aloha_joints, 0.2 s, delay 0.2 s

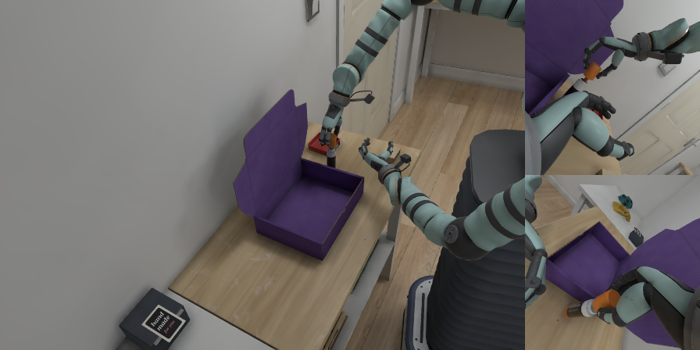R joints 97 40 -133 79 -7 16 97, 538 -149 921, 4 -10 -99, 42 90 -7, 23, tips 13 21 104, 18 57 105, 3 56 105. L joints 30 6 -65 65 37 21 76, 398 -180 899, -8 -100 4, -99 9 6, 55, tips 13 -5 105, 18 -73 105, 3 -73 105. Torso joints 343. Base. Camera 345 846 1723, 30 -67 -67, -95 -30 -12
[0.523, 0.102, -1.137, 1.132, 0.637, 0.368, 1.329, 0.69, 0.013, -0.005, 0.105, 0.018, -0.073, 0.105, 0.003, -0.073, 0.105, 1.695, 0.694, -2.316, 1.373, -0.130, 0.282, 1.687, 0.28, 0.013, 0.021, 0.104, 0.018, 0.057, 0.105, 0.003, 0.056, 0.105, 0.343, 0.000, 0.000, 0.000]

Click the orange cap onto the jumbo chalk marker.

[0.523, 0.101, -1.136, 1.131, 0.637, 0.367, 1.329, 0.69, 0.012, -0.005, 0.104, 0.018, -0.073, 0.105, 0.003, -0.072, 0.105, 1.753, 0.588, -2.435, 1.393, -0.099, 0.161, 1.781, 0.09, 0.015, 0.039, 0.099, 0.017, 0.046, 0.102, 0.003, 0.050, 0.103, 0.343, 0.000, 0.000, 0.000]
